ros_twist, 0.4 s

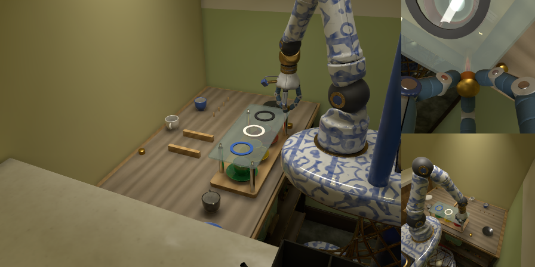R 291 -212 163, 0 0 -100, 8 -100 0, 20, tips 0 -19 145, 16 9 145, -15 9 145. Base. Camera -21 1014 839, 42 -74 -53, -89 -46 -7

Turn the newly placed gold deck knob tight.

twist: {linear: {x: 0.001, y: -0.002, z: -0.001}, angular: {x: 0.00, y: 0.00, z: -2.22}}
gripper: {position: 0.006}
thumb: {thumb_x: 0.000, thumb_y: 0.000, thumb_z: 0.000}
index: {index_x: 0.000, index_y: 0.000, index_z: 0.000}
middle: {middle_x: 0.000, middle_y: 0.000, middle_z: 0.000}
cmd_vel: {linear: {x: 0.000, y: 0.000}, angular: {z: 0.000}}
